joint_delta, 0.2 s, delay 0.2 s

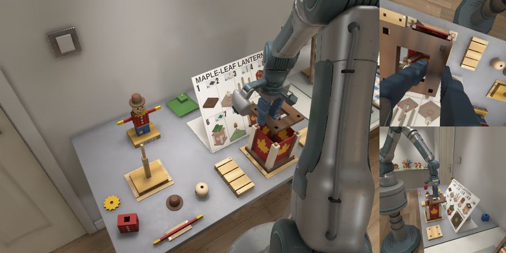R joints 42 32 111 0 37 -35, 409 -344 189, 0 -1 -100, 12 99 0, 33. Torso joints 262. Base. Camera 39 240 852, 54 -41 -73, -61 -79 -1

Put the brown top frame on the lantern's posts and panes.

R505489563498447496491 B500500500
